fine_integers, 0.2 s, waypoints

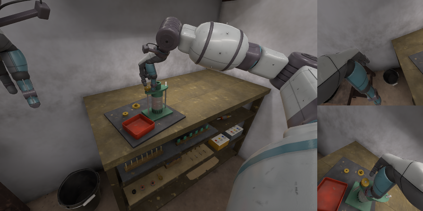R 644 -520 187, -1 0 -100, 96 -27 -1, 29, tips 21 23 154, 22 91 155, 9 55 93. L 721 -109 283, 0 0 -100, -100 0 0, 119, tips 22 14 152, 30 -130 154, 6 -130 154. Camera 233 -70 450, 52 -67 -53, -79 -61 0
64382,-51994,18694,-24989,-18881,73,2895,2132,2326,15370,2213,9056,15460,870,5465,9305,72134,-10895,28251,22215,-22206,10,11900,2151,1355,15194,2992,-12967,15357,582,-13017,15446

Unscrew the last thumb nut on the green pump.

61984,-50882,18644,-24991,-18926,43,2618,2141,2556,15326,2198,8997,15475,867,5467,9318,72120,-10968,28250,22221,-22208,1,11900,2151,1355,15194,2992,-12967,15357,582,-13017,15446
